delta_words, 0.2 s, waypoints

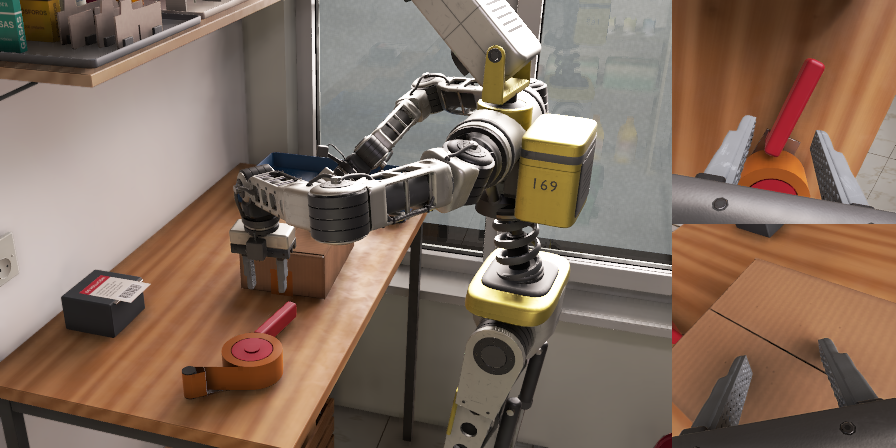R -68 753 1630, -69 62 -36, -46 0 89, 60. L -130 754 1351, 4 100 8, 97 -1 -26, 50. Base. Camera 873, 0 42 91, 100 0 0

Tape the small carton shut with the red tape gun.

R right 1 down 9 tipaway 1 tipright 1 L left 1 down 17 near 22 tipnear 3 cw 9 tipleft 2 open 6 B500500500
